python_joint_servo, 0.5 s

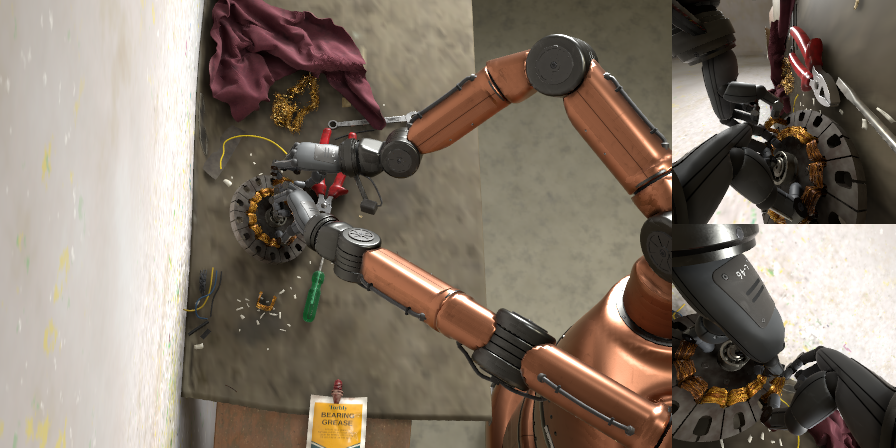R joints 57 62 41 92 -25 -30 -31, 637 -366 69, 59 9 -80, 80 -15 57, 14, tips 15 20 92, 15 56 93, 6 38 52, -8 36 47. L joints -30 100 4 27 32 3 -106, 652 -304 55, 71 -6 -71, -12 97 -20, 34, tips 10 -8 92, 12 -72 94, 5 -36 62, -8 -34 56. Torso joints 30. Camera 583 485 1803, -2 -41 -91, -100 -1 2
right.servo_j([1.003, 1.085, 0.712, 1.605, -0.442, -0.520, -0.547])
right.gripper.move(0.014)
right.move_thumb(0.015, 0.020, 0.092)
right.move_index(0.015, 0.056, 0.093)
right.move_middle(0.006, 0.038, 0.052)
right.move_ring(-0.008, 0.036, 0.047)
left.servo_j([-0.529, 1.741, 0.068, 0.473, 0.559, 0.055, -1.843])
left.gripper.move(0.034)
left.move_thumb(0.010, -0.008, 0.092)
left.move_index(0.012, -0.072, 0.094)
left.move_middle(0.005, -0.036, 0.062)
left.move_ring(-0.008, -0.034, 0.056)
torso.move(0.030)

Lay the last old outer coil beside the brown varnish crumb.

right.servo_j([1.028, 0.973, 0.702, 1.669, -0.356, -0.413, -0.511])
right.gripper.move(0.000)
right.move_thumb(0.014, 0.024, 0.089)
right.move_index(0.016, 0.047, 0.089)
right.move_middle(0.006, 0.037, 0.052)
right.move_ring(-0.008, 0.036, 0.046)
left.servo_j([-0.537, 1.829, -0.042, 0.322, 0.574, 0.138, -1.757])
left.gripper.move(0.050)
left.move_thumb(0.013, 0.003, 0.092)
left.move_index(0.014, -0.084, 0.094)
left.move_ring(-0.009, -0.034, 0.055)
